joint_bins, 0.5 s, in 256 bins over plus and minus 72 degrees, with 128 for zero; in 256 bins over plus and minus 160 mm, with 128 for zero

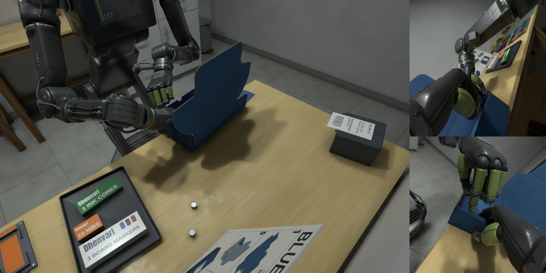R joints 36 22 -25 81 76 -89 -66, 483 -113 815, -1 15 -99, -2 99 15, 23, tips 15 42 123, 22 79 126, 4 81 126, -13 82 122, -30 86 110. L joints 16 9 -51 114 -4 -48 8, 430 -104 867, 53 -25 -81, -50 68 -54, 0, tips 22 -44 81, 17 -48 125, 6 -44 74, -10 -41 66, -23 -39 60. Torso joints 401. Base. Camera 965 -392 1327, -55 47 -70, 68 73 -5

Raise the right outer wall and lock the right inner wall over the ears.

128 128 128 128 128 128 128 0 128 128 128 127 106 121 128 107 118 129 107 120 129 112 126 128 128 128 128 128 128 128 0 128 128 128 128 128 128 128 128 128 128 128 128 128 128 128 128 128 128 128
